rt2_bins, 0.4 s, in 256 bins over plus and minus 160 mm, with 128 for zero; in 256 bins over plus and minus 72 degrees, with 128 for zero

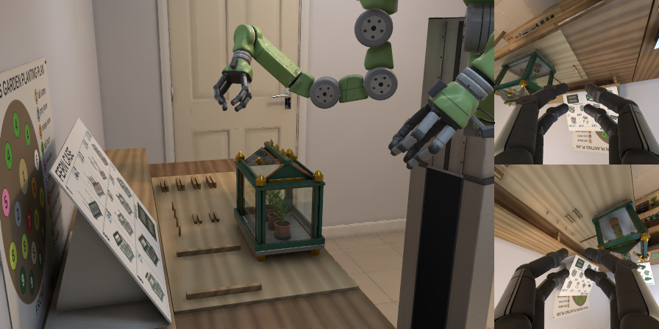R 501 -351 325, 49 42 -77, -64 77 0, 24, tips 18 -20 146, 18 20 146, -18 20 146, -18 -20 147. L 498 351 327, 50 -41 -77, 64 77 0, 24, tips 19 20 146, 18 -20 146, -18 -20 147, -18 20 146. Base. Camera 1164 967 550, -46 -84 -27, -88 48 -1

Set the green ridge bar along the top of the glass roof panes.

1 128 128 128 128 128 128 206 128 128 128 128 128 128 128 128 128 128 128 128 128 128 128 128 128 128 206 128 128 128 128 128 128 128 128 128 128 128 128 128 128 128
